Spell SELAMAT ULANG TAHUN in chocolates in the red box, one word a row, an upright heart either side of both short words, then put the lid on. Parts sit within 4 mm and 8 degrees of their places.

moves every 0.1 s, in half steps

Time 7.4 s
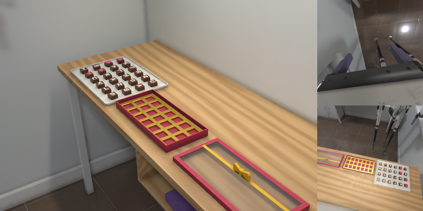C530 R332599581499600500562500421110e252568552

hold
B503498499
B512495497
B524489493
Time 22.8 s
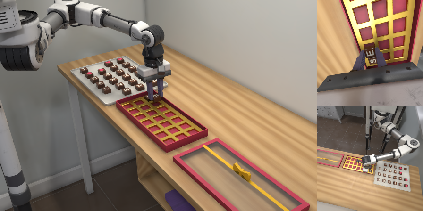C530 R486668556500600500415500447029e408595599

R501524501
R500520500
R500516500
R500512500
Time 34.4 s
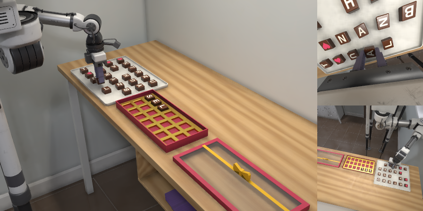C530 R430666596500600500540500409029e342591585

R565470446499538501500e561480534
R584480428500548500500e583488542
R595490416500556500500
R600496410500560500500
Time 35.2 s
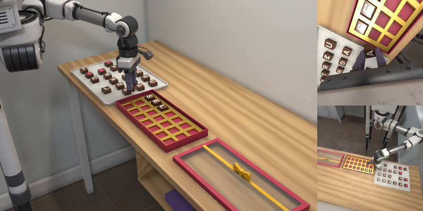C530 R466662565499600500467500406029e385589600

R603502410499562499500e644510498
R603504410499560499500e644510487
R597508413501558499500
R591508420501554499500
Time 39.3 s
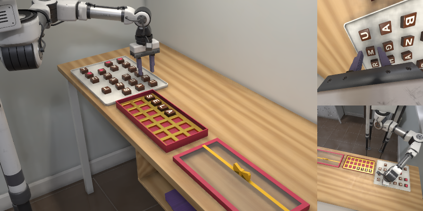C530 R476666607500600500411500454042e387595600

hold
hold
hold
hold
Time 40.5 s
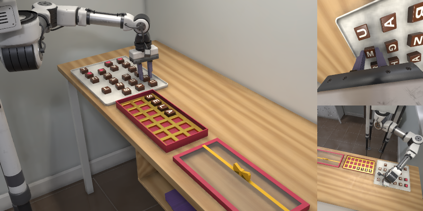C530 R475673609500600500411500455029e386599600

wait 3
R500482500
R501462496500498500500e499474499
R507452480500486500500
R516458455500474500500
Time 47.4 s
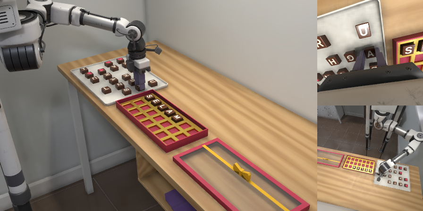C530 R470673589500600500552500414029e383595600

hold
hold
R500480500
R503460497
R513452477e513468498
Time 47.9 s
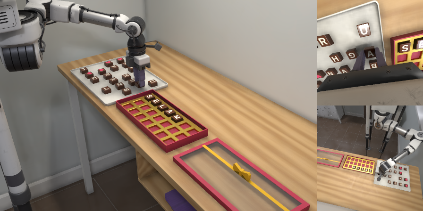C530 R470668589500600500552500414029e382593600

R526458453
R544468424
R557478401e579492502
R566490382e602496498
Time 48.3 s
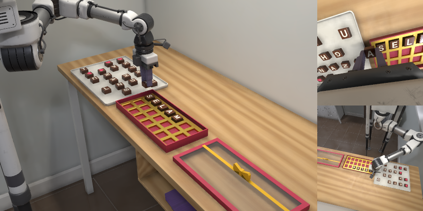C530 R480662572500600500552500414029e393589600

R570496377e614496490
R572500376497498500500e618500483
R570500377e622504473
R570502375e620504466
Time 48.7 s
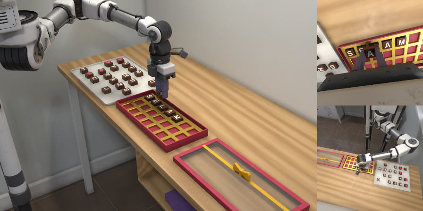C530 R494662547500600500553500415029e417589596

R569504376
R568506380
R562508389e605510444
R552512410
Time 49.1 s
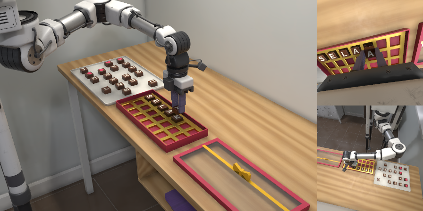C530 R507663524500600500553500415029e440591586

R538512434
R520510466
hold
R500500500
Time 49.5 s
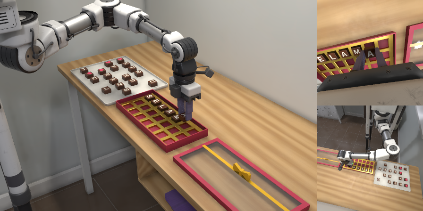C530 R511665517500600500553500415029e448592581

hold
hold
R501512501
R501522501500498500500
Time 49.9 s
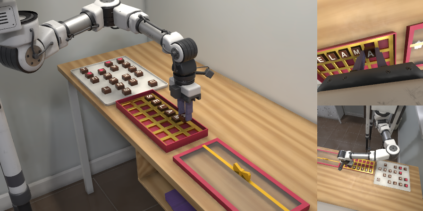C530 R511666517500600500553500415029e448593581

R500528500
R499524499
R500520500
R500516500
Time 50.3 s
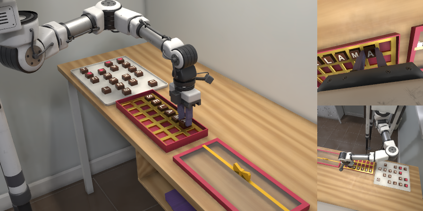C530 R511671517500600500553500415029e449596581

R500512500
R500510500500500500506e501500499
Re501492499
R500502500
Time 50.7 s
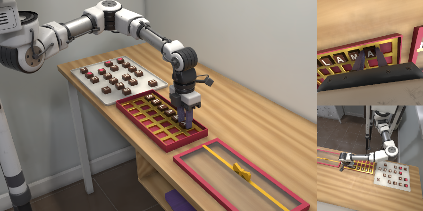C530 R511673517500600500553500415035e449596580

hold
hold
hold
R500480500
R497460503
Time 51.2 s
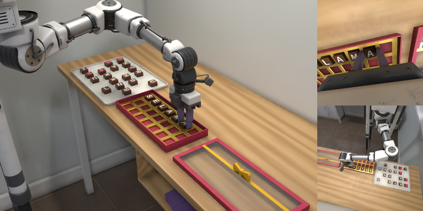C530 R511672517500600500553500415035e449595580

R491452522
R481458545500500500507
R468470574500500500500
R458480597e419482548
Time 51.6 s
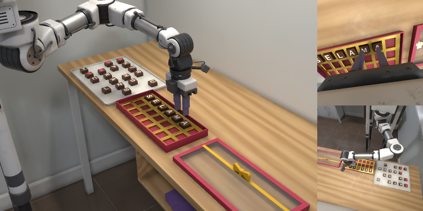C530 R507663525500600500553500415035e441591585

R453490611e408486549
R449496616e399492546
R447500619e396498541
R448500620e398494532
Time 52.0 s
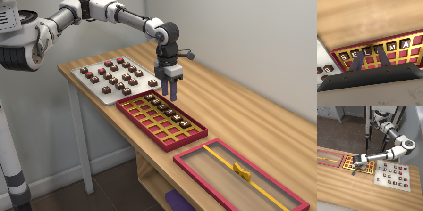C530 R497662548500600499553499415042e421589595

R448500620501502501500
R448502620
R449500619e413498513
R448500617e414496509
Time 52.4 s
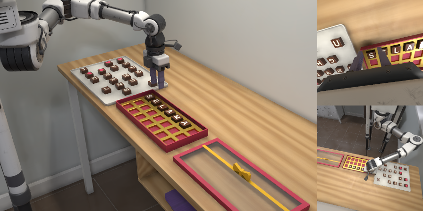C530 R487662573500600499552500415042e402590599

R447500619e424498504
R448500620e429502501
R448500620e439506499
R448500620503500500500e446506497
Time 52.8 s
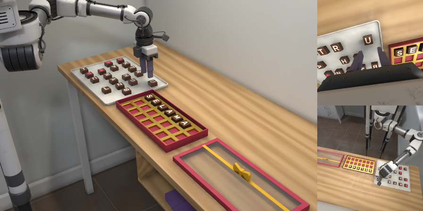C530 R476662597500600499552499415042e387590600

R448502620e455506497
R448506617e463508496
R451510614e473510497
R453516606e480514498
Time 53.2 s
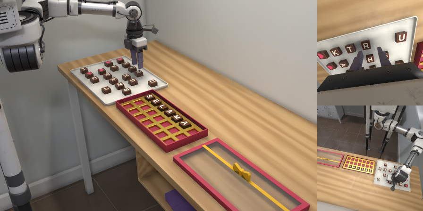C530 R466663621500600500552500415042e379592599

R463518585
R472520564
R486514533
R495504512
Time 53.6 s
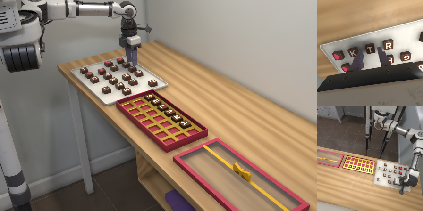C530 R460666634500600500552500415042e378595599

hold
hold
hold
R501514499500502500500
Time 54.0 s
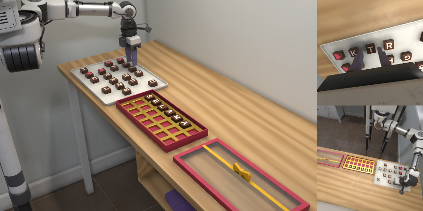C530 R460666634500600500552500415042e378595599

R501528496
R501534496
R500528497500500500485
R500516500
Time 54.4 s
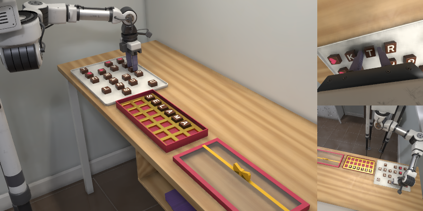C530 R460672634500600500551500414042e378598599

R500508500
hold
hold
hold
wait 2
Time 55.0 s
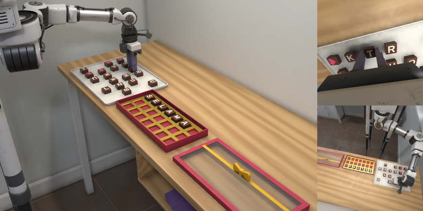C530 R460673634500600500551500414029e378599599

R500480500e499480499
R501462496
R509452478
R522458452
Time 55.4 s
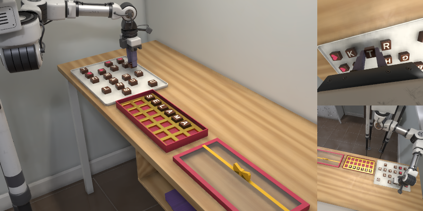C530 R461666631500600500552500414029e378595599

R536468422
R548478396e523478502
R555490380e533478503
R557496374e543484503
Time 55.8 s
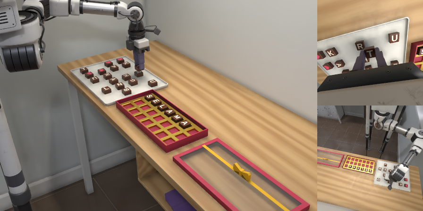C530 R471662610500600501551501414029e381590599

R559500372e550498505
R559500372e561500504
R559500372497498500500e572496501
R558500370e581494497
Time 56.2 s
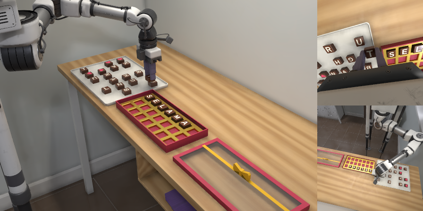C530 R482662584500600500552500415029e393589600

R558500370e586500494
R559498372e593502490
R559500372e598504484
R559500372e602500476
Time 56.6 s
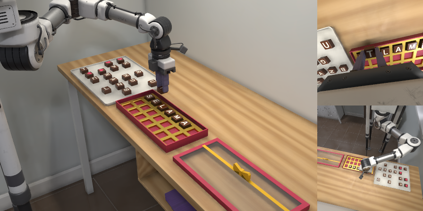C530 R494662558500600500552500415029e412589598

R557500371e607502468
R557500371e610504459
R557502371e609504450
R559504372e610510441
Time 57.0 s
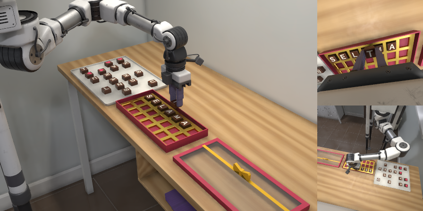C530 R506662532500600500552501415029e434589589

R556506378e600508437
R552508385499498499500e593514433
R541512407e572510441
R530512430
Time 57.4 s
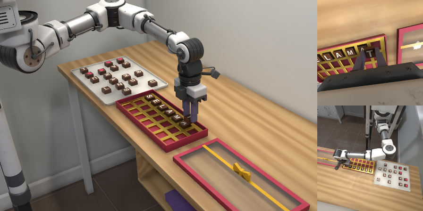C530 R516664510500600500553500415029e453592576

R518510465
hold
hold
hold
